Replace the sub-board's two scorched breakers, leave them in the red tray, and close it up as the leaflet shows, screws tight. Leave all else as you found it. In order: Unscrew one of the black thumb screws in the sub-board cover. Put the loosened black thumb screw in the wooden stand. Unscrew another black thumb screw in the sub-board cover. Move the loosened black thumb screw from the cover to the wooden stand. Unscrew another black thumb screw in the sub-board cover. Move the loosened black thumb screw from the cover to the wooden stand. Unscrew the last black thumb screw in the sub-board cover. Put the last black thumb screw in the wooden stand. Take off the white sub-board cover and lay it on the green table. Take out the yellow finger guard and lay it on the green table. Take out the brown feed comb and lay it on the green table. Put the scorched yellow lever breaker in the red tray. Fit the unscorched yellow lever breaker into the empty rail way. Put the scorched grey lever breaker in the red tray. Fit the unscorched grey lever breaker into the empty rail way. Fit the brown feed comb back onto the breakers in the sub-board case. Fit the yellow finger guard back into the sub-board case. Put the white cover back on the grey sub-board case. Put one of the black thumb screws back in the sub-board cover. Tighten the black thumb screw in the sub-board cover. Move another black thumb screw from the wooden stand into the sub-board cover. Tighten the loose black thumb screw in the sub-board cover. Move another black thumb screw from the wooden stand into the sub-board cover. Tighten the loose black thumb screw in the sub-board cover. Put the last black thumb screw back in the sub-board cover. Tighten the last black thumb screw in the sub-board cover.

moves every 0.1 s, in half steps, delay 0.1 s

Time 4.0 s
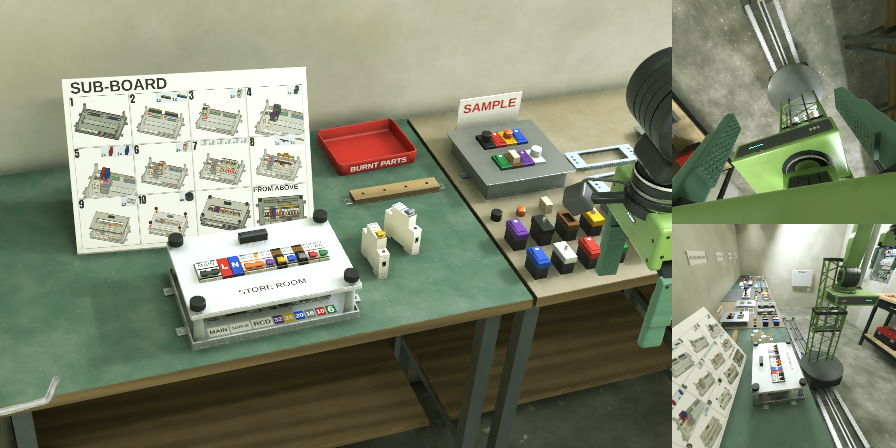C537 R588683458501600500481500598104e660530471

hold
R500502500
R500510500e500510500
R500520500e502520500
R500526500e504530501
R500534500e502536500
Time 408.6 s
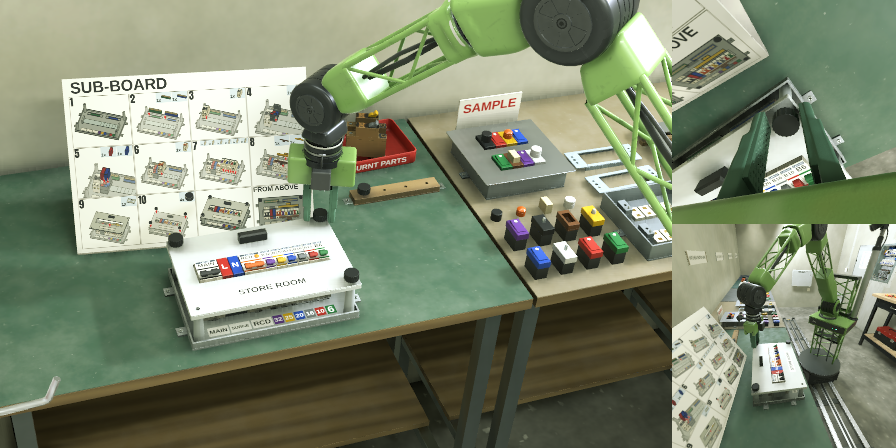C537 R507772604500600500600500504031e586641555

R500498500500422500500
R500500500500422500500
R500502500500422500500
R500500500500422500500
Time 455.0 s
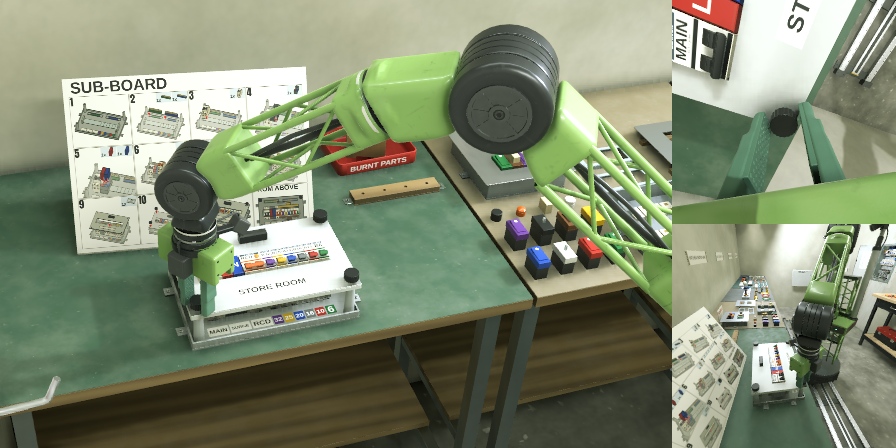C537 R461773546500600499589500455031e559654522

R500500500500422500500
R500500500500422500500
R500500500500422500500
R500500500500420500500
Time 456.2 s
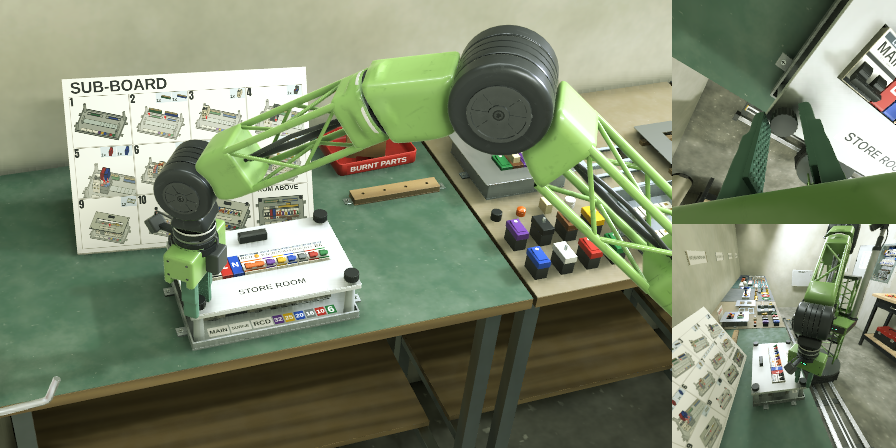C537 R460773546500600500521500598031e559654522

R500500500500422500500
R500500500502422500500
R500500500502422500500
R500500500500420500500
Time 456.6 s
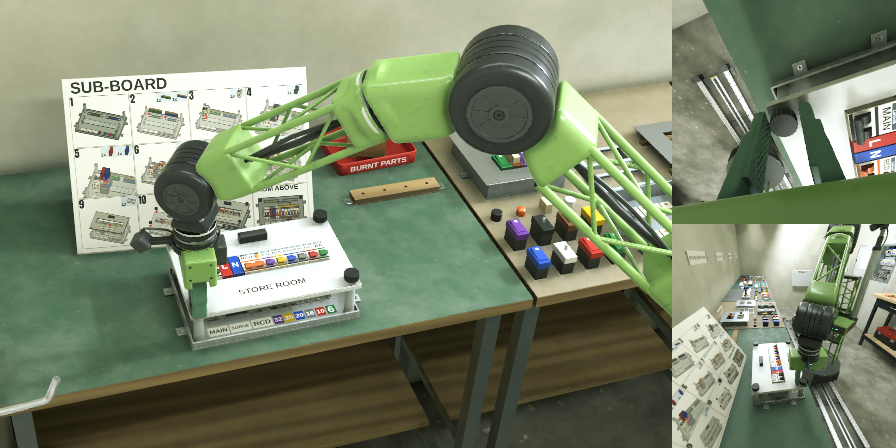C537 R461773546500600501462499592031e559653522

R500500500500420500500
R500500500500422500500
R500500500500422500500
R500500502500422500500
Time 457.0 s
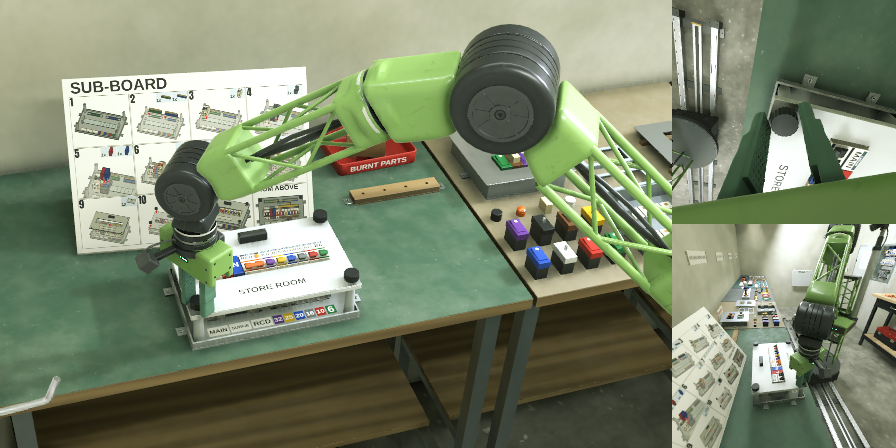C537 R461773546500600500416500554031e559653522

R500500500500420500500
R500500500500420500500
R500500500500422498500
R500500500500422500500
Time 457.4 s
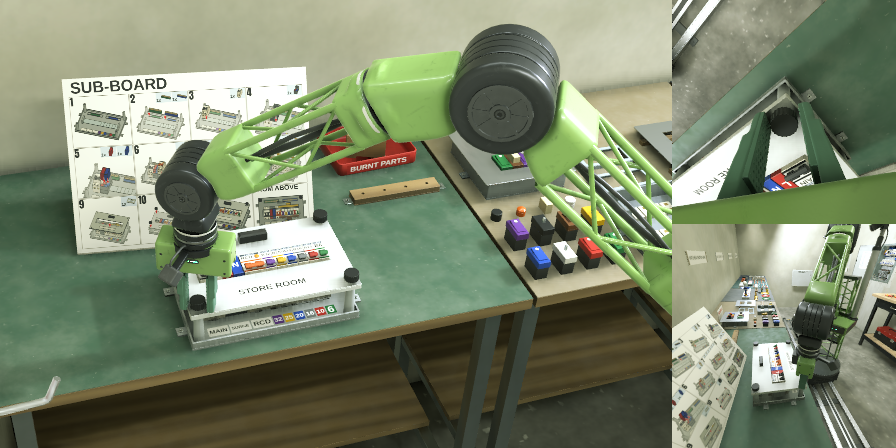C537 R461773546500600500400500496031e559653522

R500500500500422500500
R500498500500422500500
R500500500500420500500
R500500500500420500500
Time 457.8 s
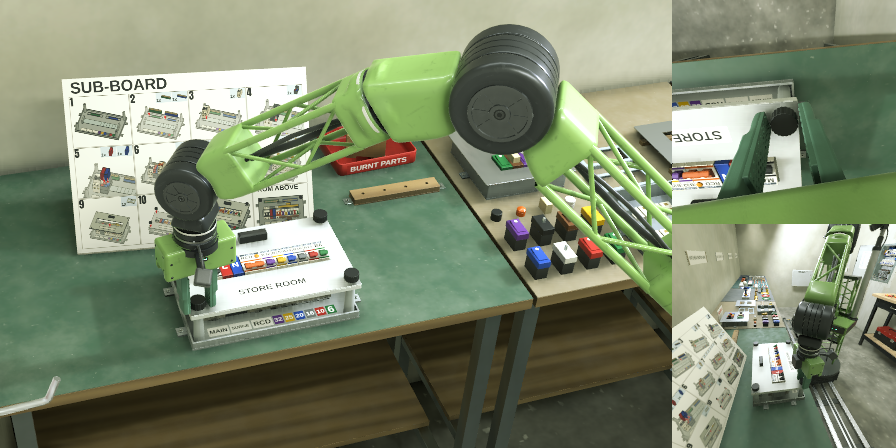C537 R460773546500600500416500446031e559653522

R500500500500422500500
R500500500500428500500
R500500500500456500500
R500500500500484500500
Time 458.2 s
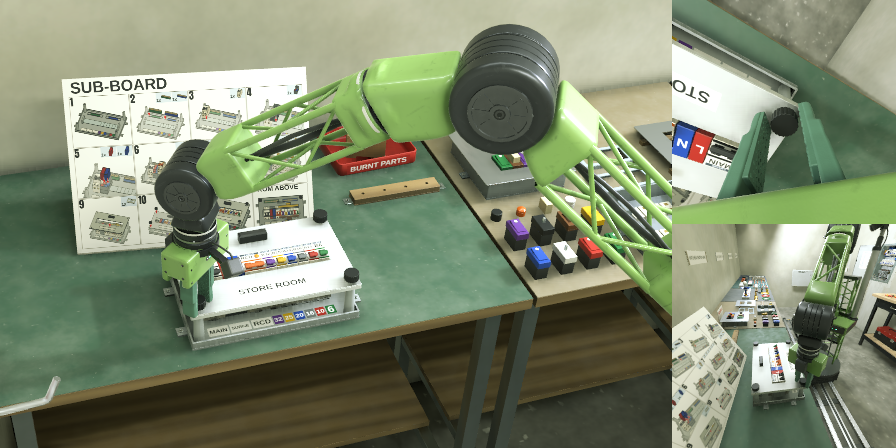C537 R461773546500600500457500410031e559653522

hold
hold
R500500500500536500479
R500500500500568500500
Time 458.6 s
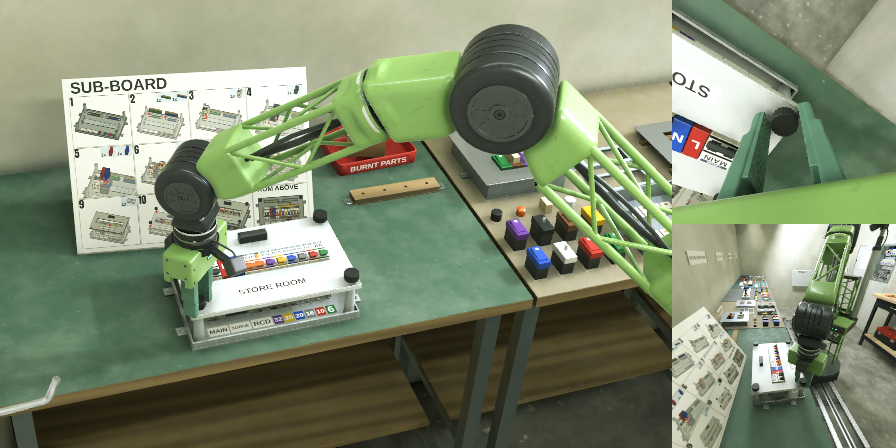C537 R461773546500600500457500410031e559653522

R500500500500578500500
R500500500500580500500
R500500500500580500500
R500500500500578500500
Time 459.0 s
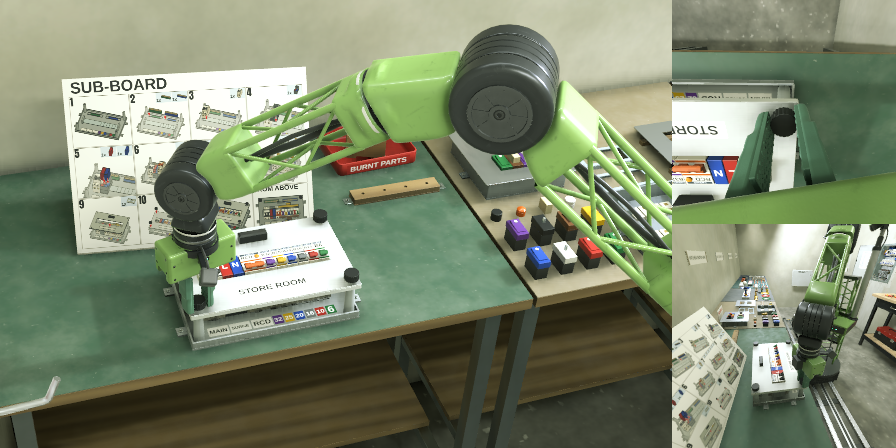C537 R460773546500600500410500457022e559653522

R500500500500578500500
R500500500500580500500
R500500500500580500500
R500500500500578500500
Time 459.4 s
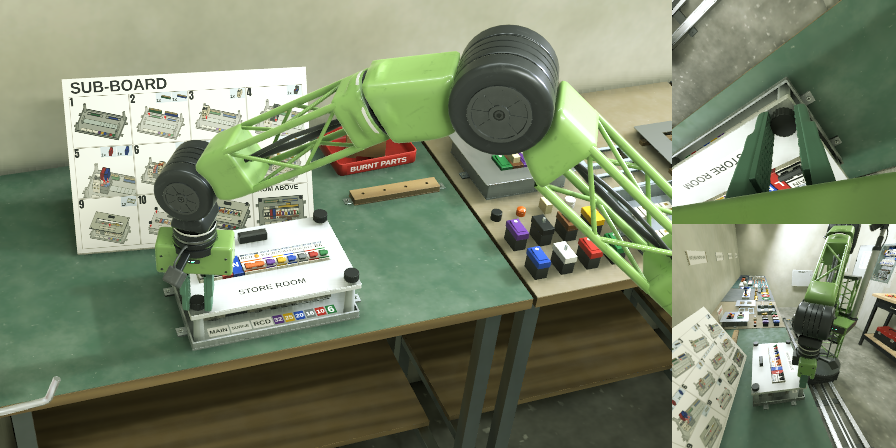C537 R460773546500600500401500517022e559653522

R500500500500578500500
R500500500500580500500
R500500500500580500500
R500500500500578500500
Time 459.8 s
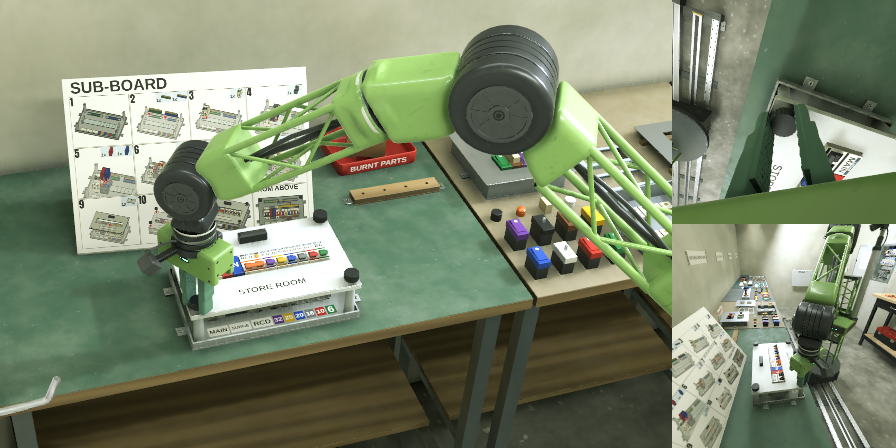C537 R460773546500600500424500564022e559654522

R500500500500578500500
R500500500500580500500
R500500500500580500500
R500500500500578500500
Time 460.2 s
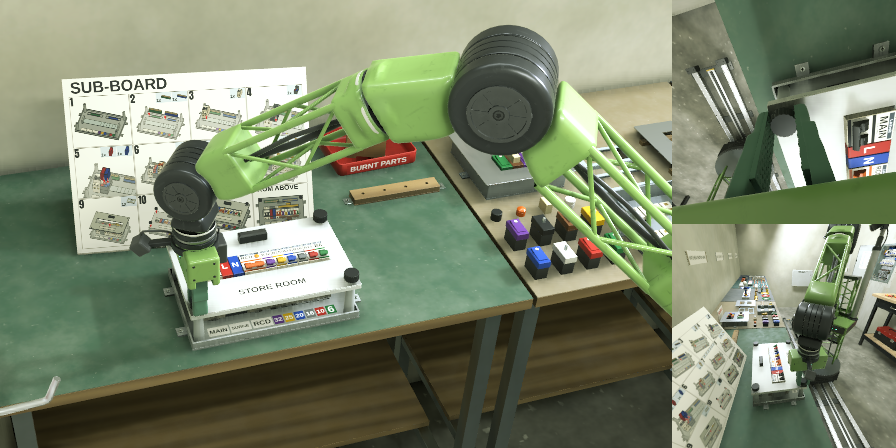C537 R460773546500600500482500598022e559654522

R500500500500578500500
R500500500500580500500
R500500500500580500500
R500500500500578500500
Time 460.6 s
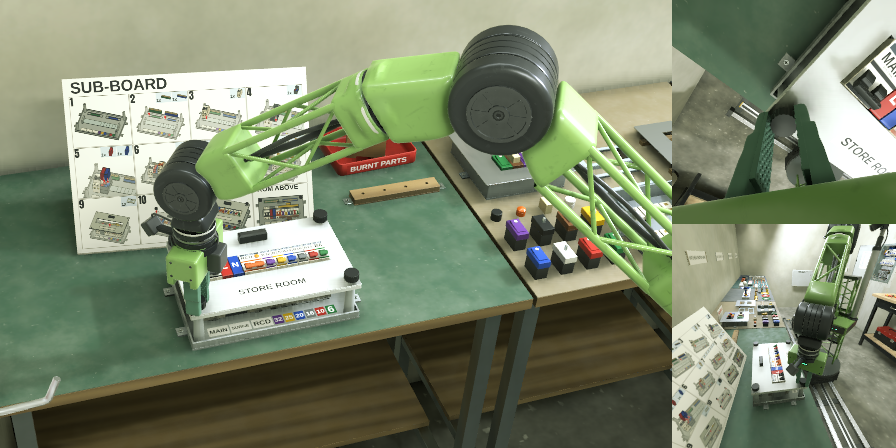C537 R460773546500600500541500591022e559654522

R500500500500578500500
R500500500500580500500
R500500500500580500500
R500500500500578500500
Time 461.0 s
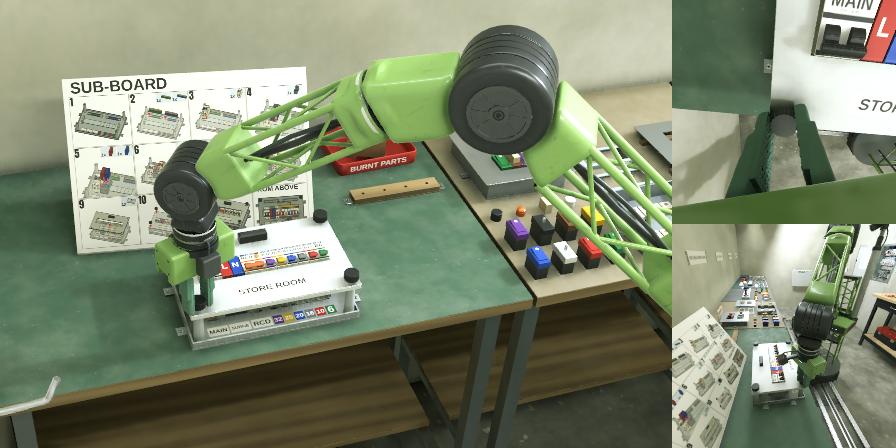C537 R460773546500600500586500551022e559654522

R500500500500578500500
R500500500500580500500
R500500500500580500500
R500500500500578500500
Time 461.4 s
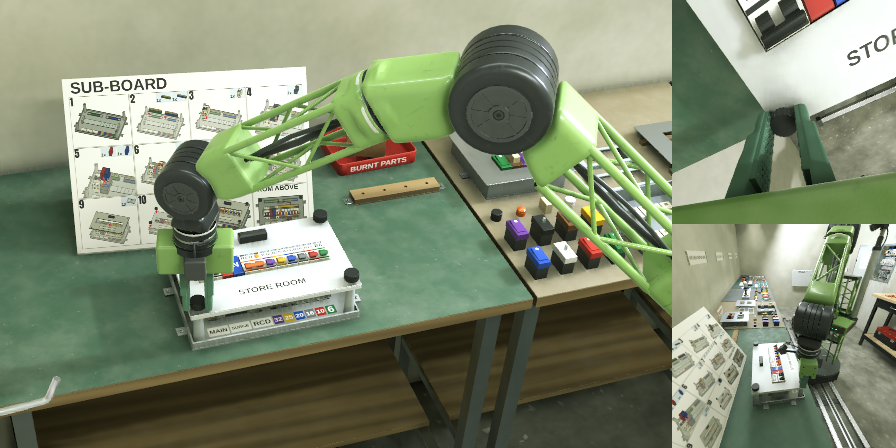C537 R460773546500600500600500493022e559654522

R500500500500578500500
R500500500500580500500
R500500500500580500500
R500500500500578500500
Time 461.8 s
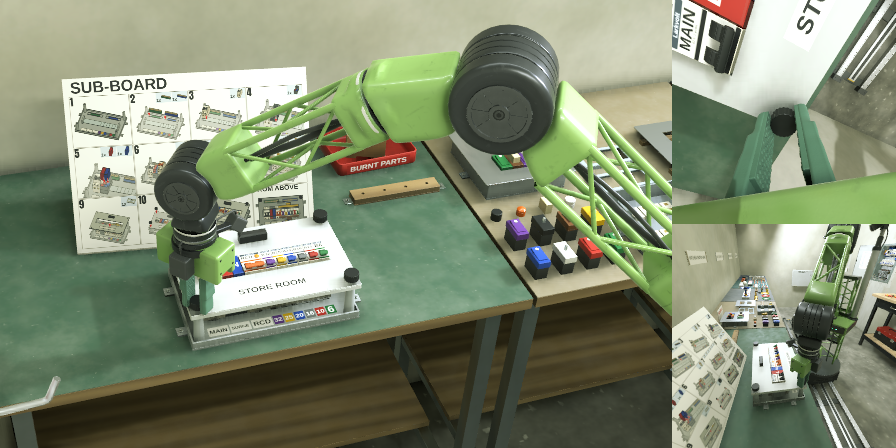C537 R460773546500600500578500437022e559654522

R500500500500578500500
R500500500500580500500
R500500500500580500500
R500500500500578500500
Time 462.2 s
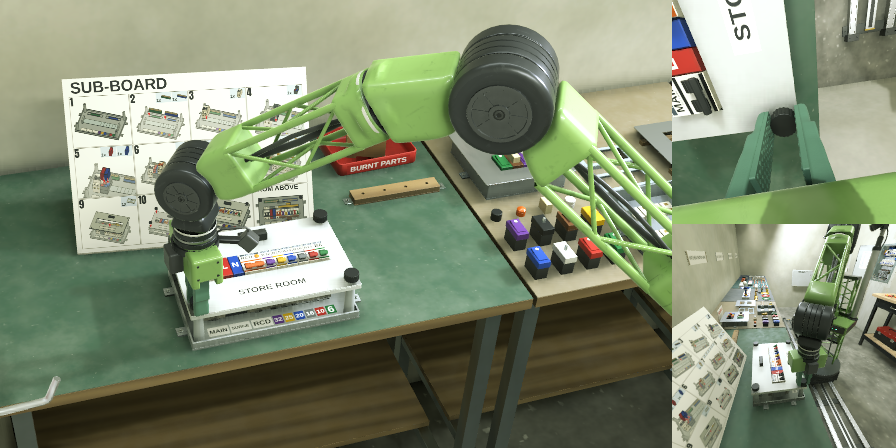C537 R460773546500600500527500404022e559653522

R500500500500572500510
R500500500500546500508
hold
hold
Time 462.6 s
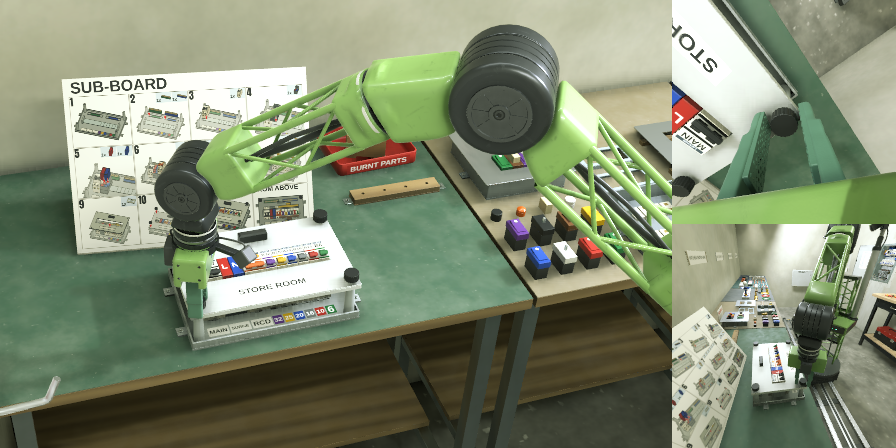C537 R460773546500600500492500400030e559653522

hold
hold
R500500500500466500500
R500500500500432500500
R500500500500422500500
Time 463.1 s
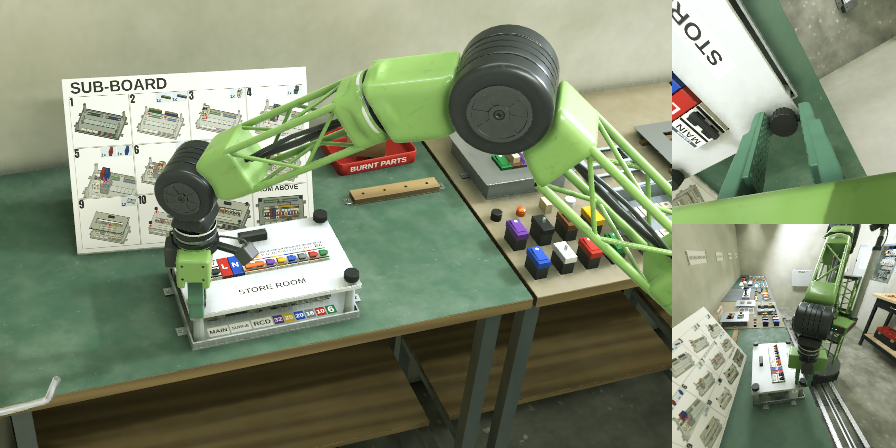C537 R460773546500600500518500402030e559653522

R500500500500422500500
R500500500500422500500
R500500500500420500500
R500500500500420500500
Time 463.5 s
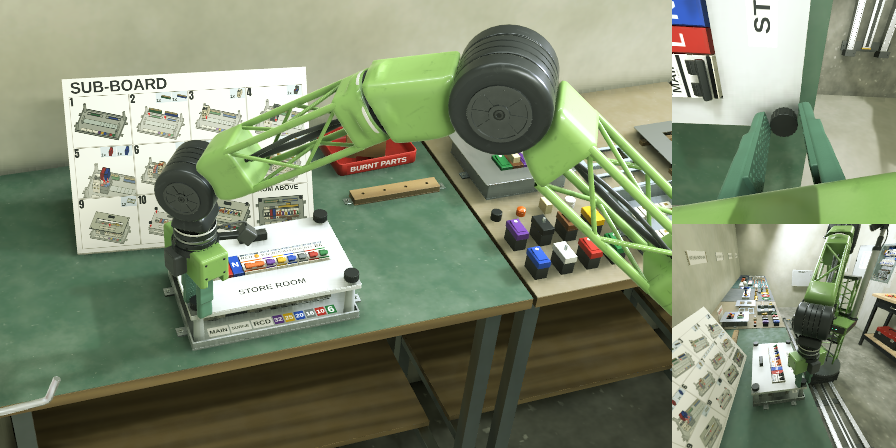C537 R460773546500600500571500430030e559653522

R500500500500422500500
R500500500500422500500
R500500500500420500500
R500500500500420500500
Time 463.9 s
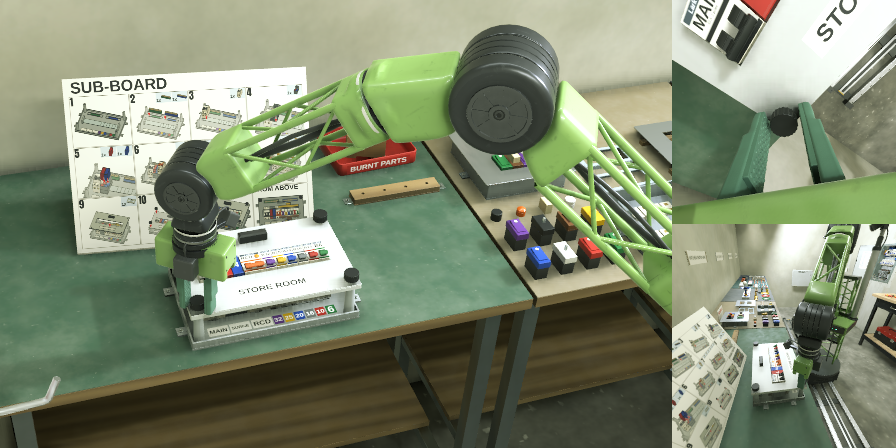C537 R460773546500600500599500483030e559653522

R500500500500422500500
R500500500500422500500
R500500500500422498500
R500500500500420498500
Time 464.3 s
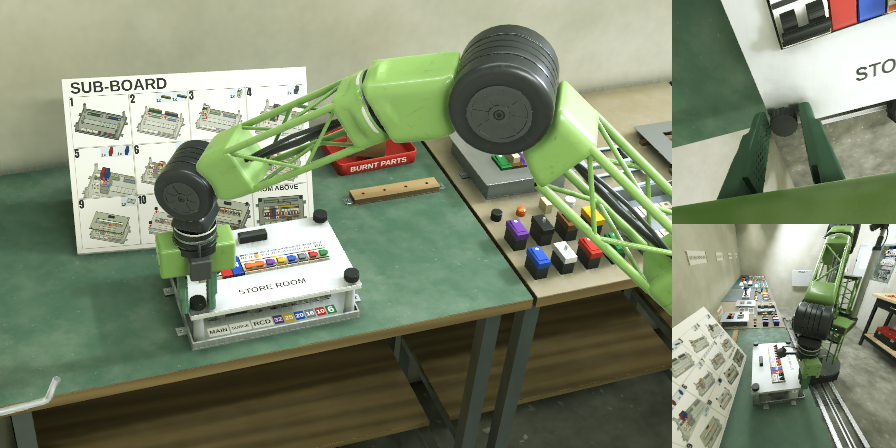C537 R461773546500600500591500542030e559654522

R500500500500420500500
R502500500500422500500
R500500500500422500500
R500500500500420500500
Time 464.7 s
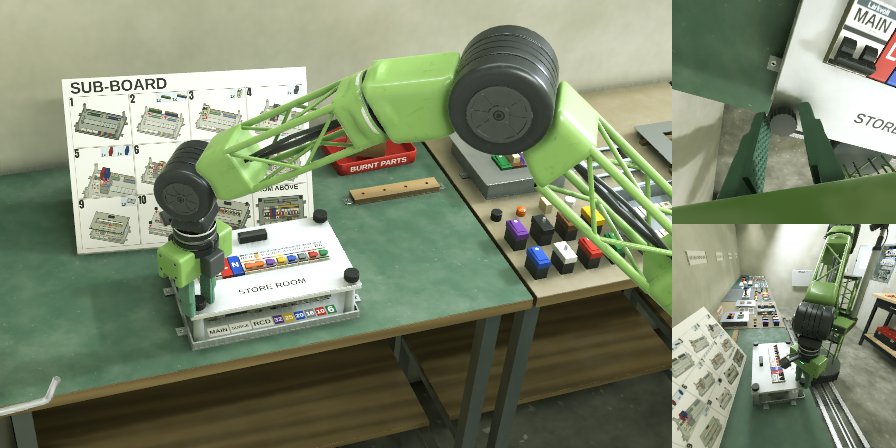C537 R461773546500600500550500587030e559654522

R500500500500420500500
R500500500500422500500
R500500500500422500500
R500500500500422500500
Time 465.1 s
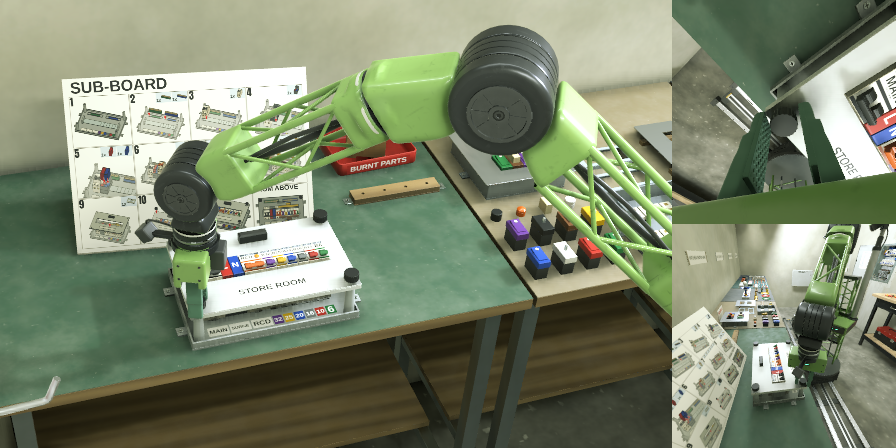C537 R461773546500600500491500600030e559653522

R500500500500420500500
R500500500500420500500
R500498500500422500500
R500500500500422500500
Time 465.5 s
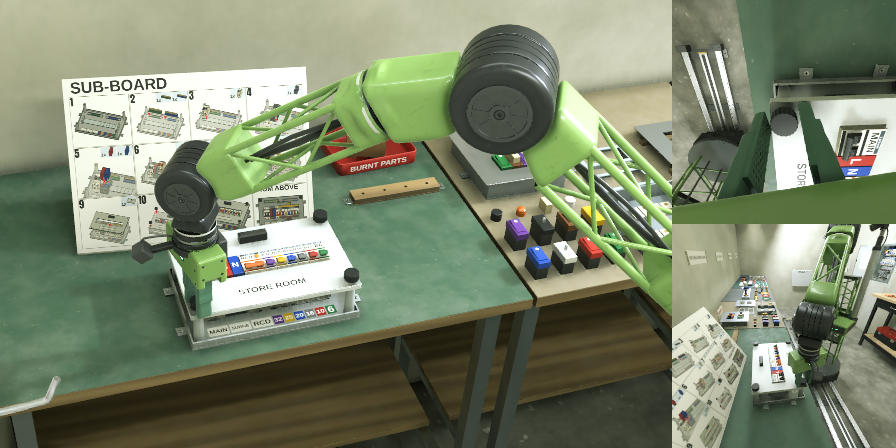C537 R461773546500600500436500577030e559653522

R500502500500422500500
R500500500500420500500
R500500500500420500500
R500500500500422500500
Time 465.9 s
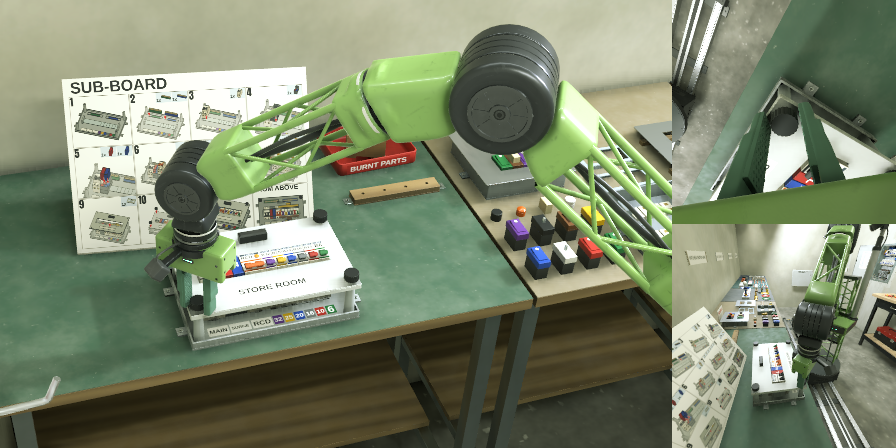C537 R461773546500600500406500533030e559653522

R500500500500422500500
R500500500500420500500
R500500500500420500500
R500500500500422500500
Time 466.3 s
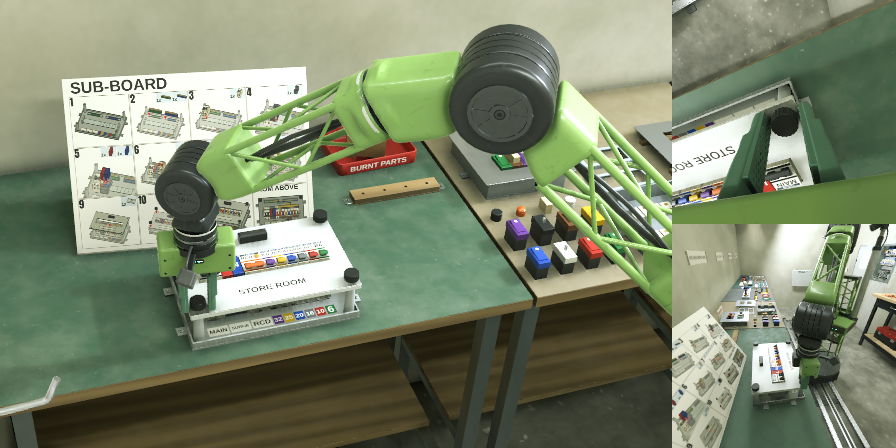C537 R461773546500600500404500473030e559653522

R500500500502422500500
R500500500500422500500
R500500500500420500500
R500500502500426500500
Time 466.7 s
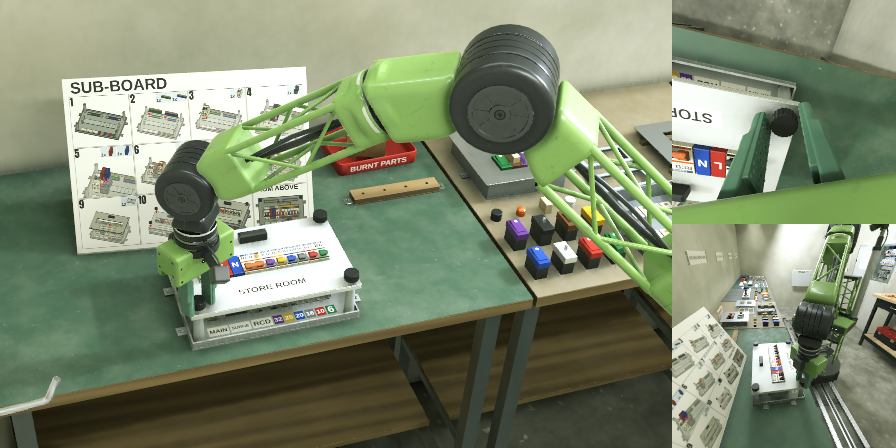C537 R461773546500600500436500423030e559653522

R500498500500456500500
R500500500500486500500
hold
R500500500500500500500
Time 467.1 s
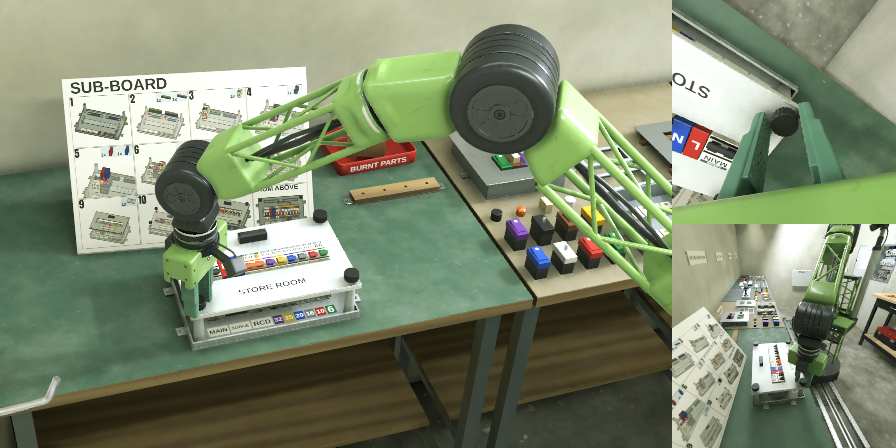C537 R461773546500600500460500408030e559653522

hold
R500500500500506500479
R500500500500534500500
R500500500500564500500
R500500500500578500500
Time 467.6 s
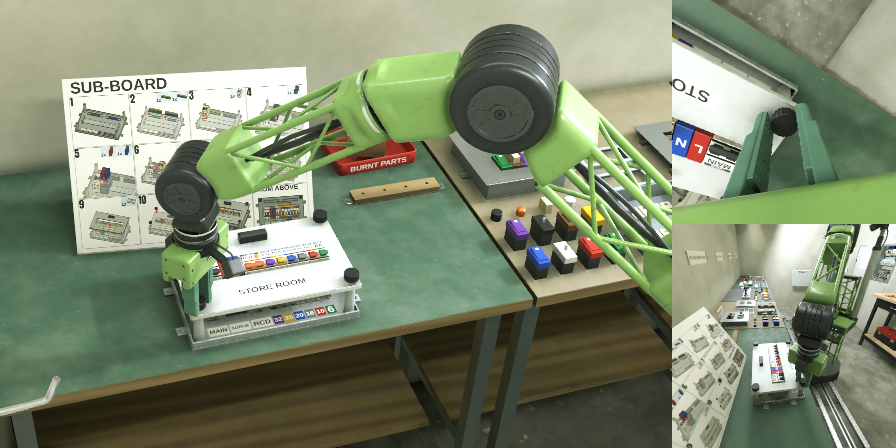C537 R461773545500600500444500417023e559653522

R500500500500580500500
R500500500500578500500
R500500502500578500500
R500500502500578500500
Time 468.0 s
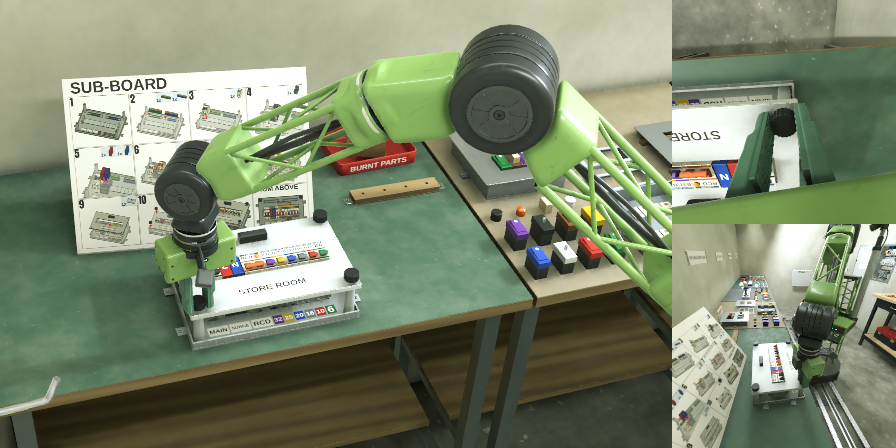C537 R461773545500600500410500457022e559653522

R500500502500580500500
R500500500500580500500
R500500500500578500500
R500500502500578500500
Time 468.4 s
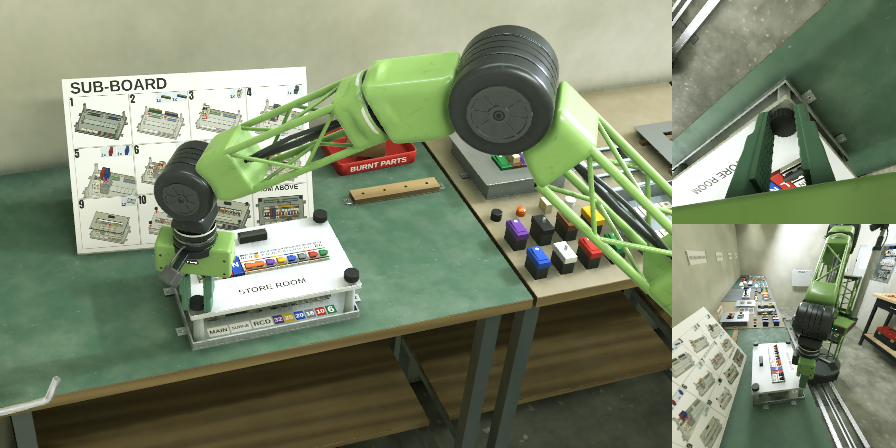C537 R460773545500600500403500523022e559654522

R502500502500580500500
R502500502500580500500
R502500500500578500500
R502500500500578500500
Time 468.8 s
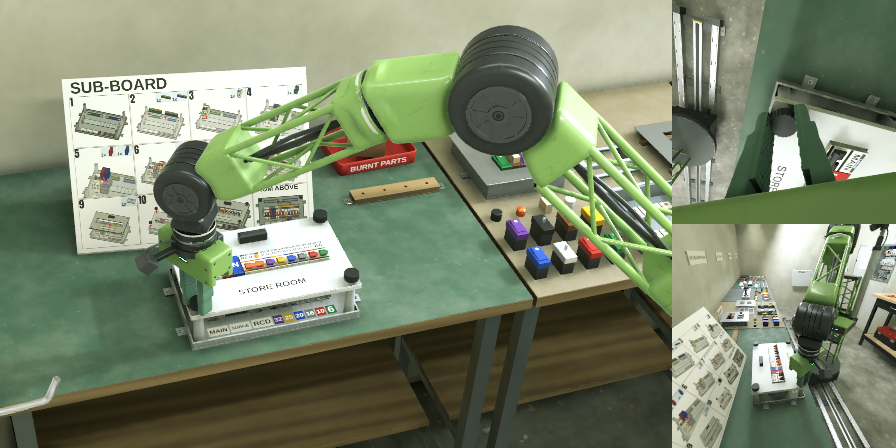C537 R460773545500600500428500570022e559654522

R502500500500580500500
R502500500500580500500
R502500500500578500500
R502500500500578500500
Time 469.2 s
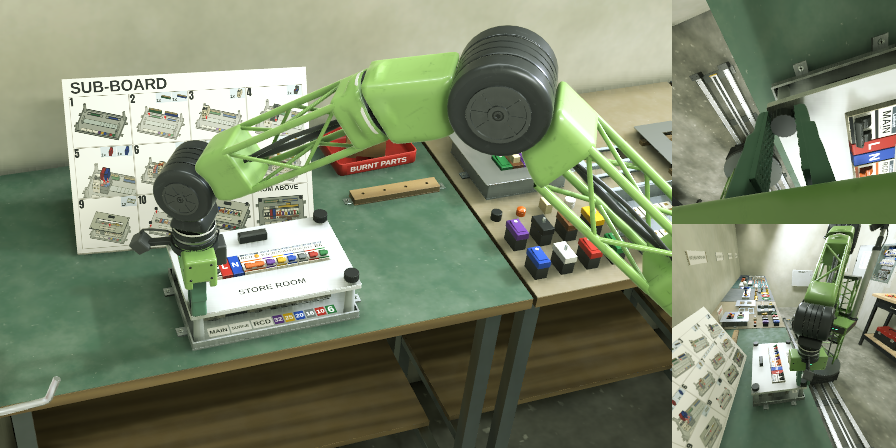C537 R460773546500600500489500599022e559654522

R502500500500580500500
R502500500500580500500
R502500500500578500500
R502500500500578500500
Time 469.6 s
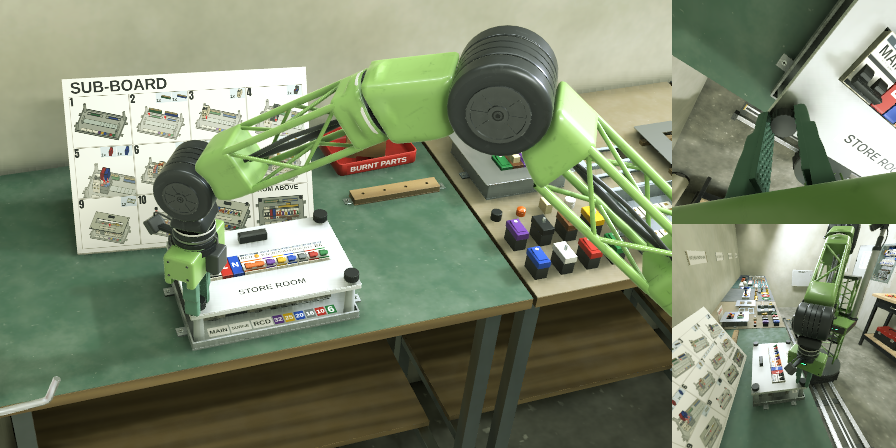C537 R460773546500600500547500588022e559654522

R502500500500580500500
R502500500500580500500
R502500500500578500500
R502500500500578500500
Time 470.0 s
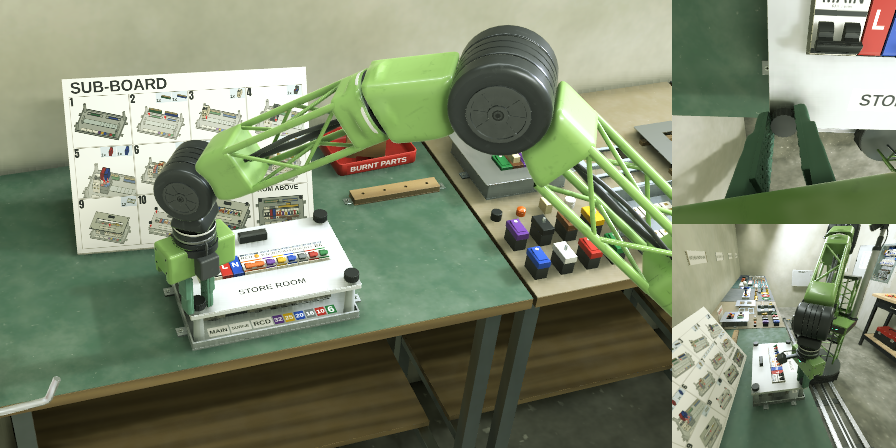C537 R460773546500600500586500552022e559654522

R500500500500580500500
R500500500500580500500
R500500500500578500500
R500500500500578500500
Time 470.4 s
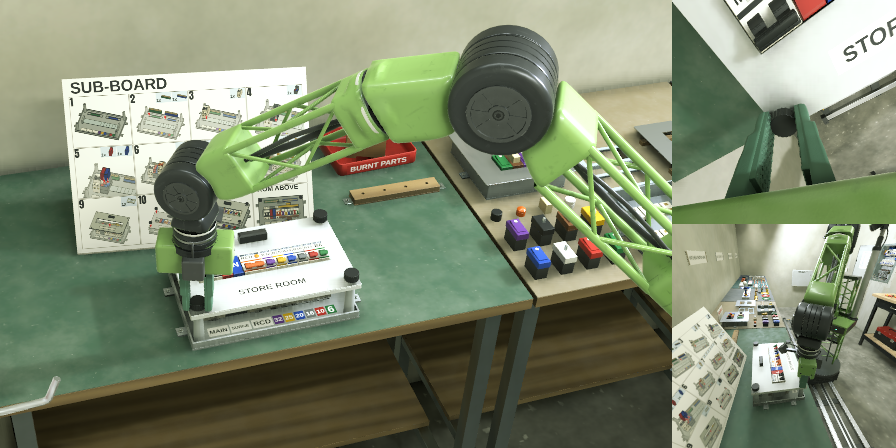C537 R460773546500600499599500486022e559654522

R500500500500580500500
R500500500500580500500
R500500500500578500500
R500500500500578500500
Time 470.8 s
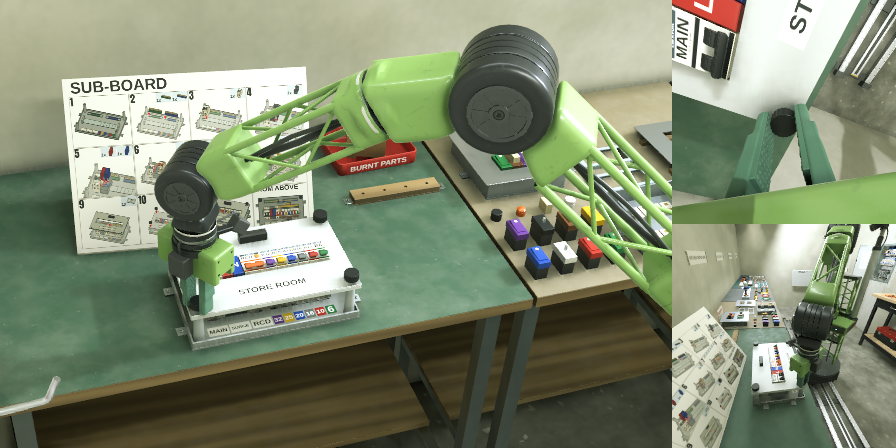C537 R461773546500600500573500432022e559654522

R500500500500578500500
R500500500500580500500
R500500500500580500500
R500500500500574500510
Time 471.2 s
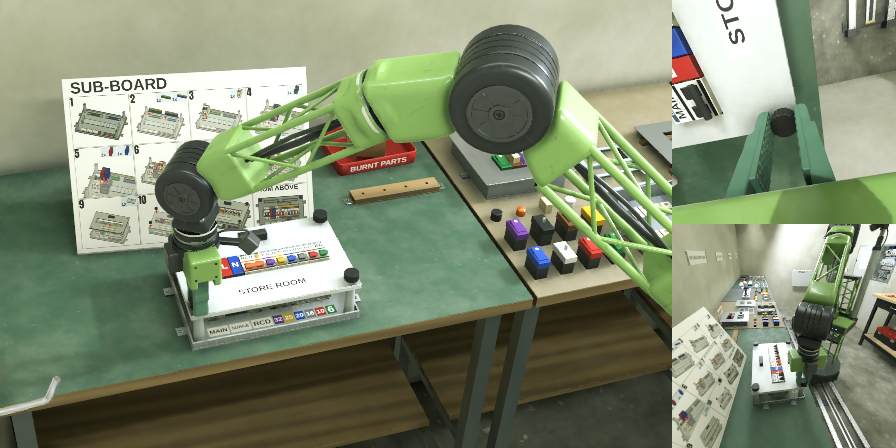C537 R461773546500600500521500402022e559653522

R500500500500544500508
R500500500500514500500
hold
hold
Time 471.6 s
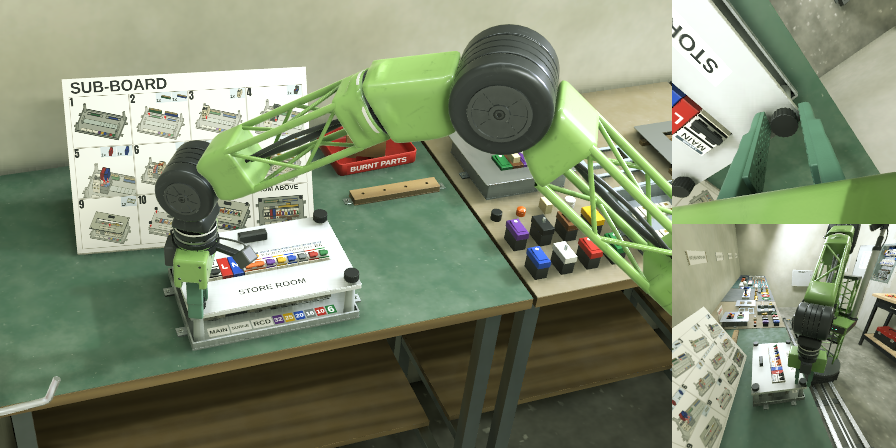C537 R461773546500600500493500400030e559653522

hold
R500500500500466500500
R500500500500432500500
R500500500500422500500
R500500500500422500500
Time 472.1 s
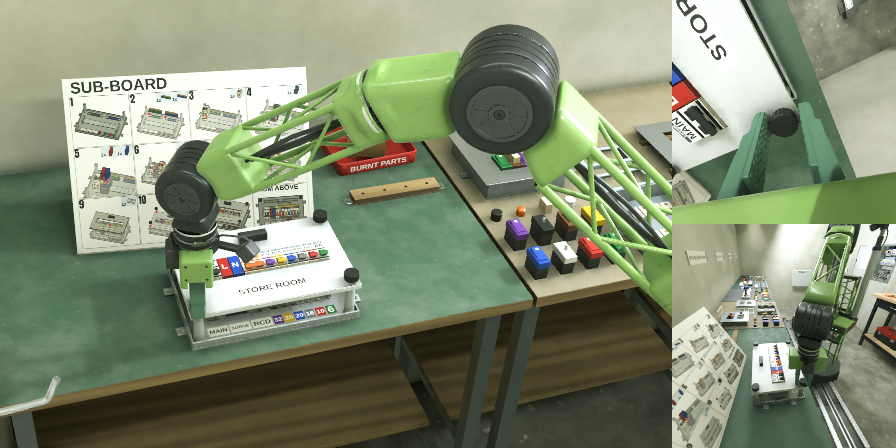C537 R461773546500600500526500404030e559653522

R500500500500422500500
R500500500500420500500
R500500500500420500500
R500500500500422500500
